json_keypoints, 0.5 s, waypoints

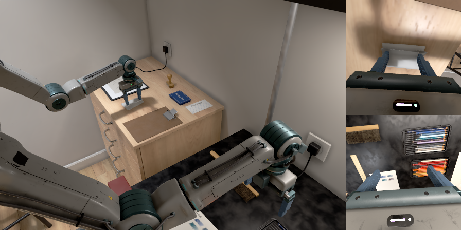R 685 -464 160, 0 0 -100, 0 -100 0, 110. L 658 376 36, -1 0 -100, -99 -10 1, 66. Camera 275 -703 769, 40 69 -60, 85 -53 -5
{"right": {"points": [684.8, -464.1, 280.2, 684.5, -399.1, 160.1, 684.6, -529.1, 160.2]}, "left": {"points": [658.6, 375.9, 155.7, 615.2, 371.4, 36.0, 700.5, 380.1, 35.4]}}

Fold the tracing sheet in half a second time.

{"right": {"points": [684.7, -464.2, 280.0, 684.6, -399.3, 160.0, 684.6, -529.3, 160.1]}, "left": {"points": [658.7, 372.5, 130.3, 616.6, 367.5, 10.5, 699.8, 376.6, 10.1]}}
